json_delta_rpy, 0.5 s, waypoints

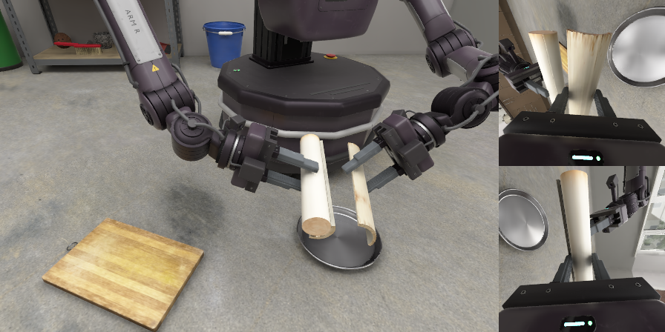R 409 -295 224, 56 78 -28, 17 23 96, 37. L 439 -193 203, -20 -76 -62, 44 49 -75, 48. Camera 710 -579 524, -71 40 -58, 48 88 2

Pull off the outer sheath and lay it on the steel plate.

{"right": {"position": {"x": -0.5, "y": -0.8, "z": 1.5}, "grip": 0.26}, "left": {"position": {"x": 7.1, "y": 25.9, "z": -42.5}, "rotation": {"roll": 16.9, "pitch": -13.8, "yaw": -7.2}, "grip": 0.39}}
